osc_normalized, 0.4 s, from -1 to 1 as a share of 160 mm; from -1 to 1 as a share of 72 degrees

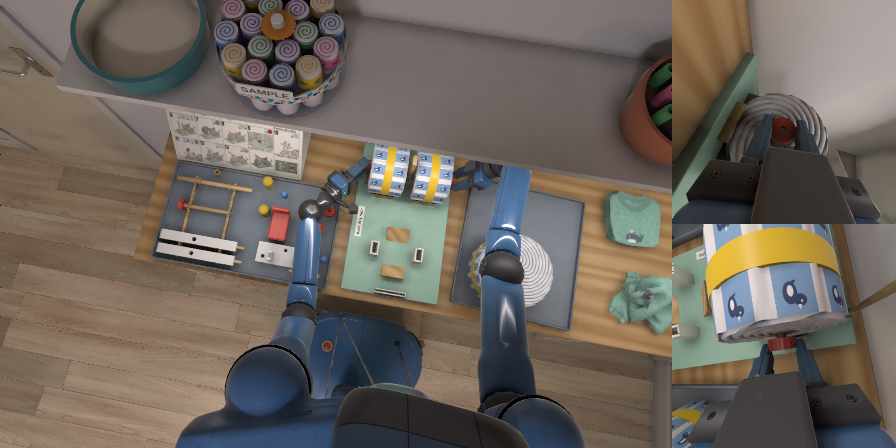R 679 -160 94, -12 50 -86, 99 1 -14, 34. L 678 125 95, 80 -59 -10, 13 1 99, 34. Base. Camera 210 128 1312, 22 4 -98, 18 -98 0

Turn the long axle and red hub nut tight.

[-0.004, -0.002, 0.000, -0.001, 0.010, 0.002, -0.04, 0.001, 0.000, 0.001, -0.001, -0.012, 0.000, -0.05, 0.000, 0.000, 0.000]
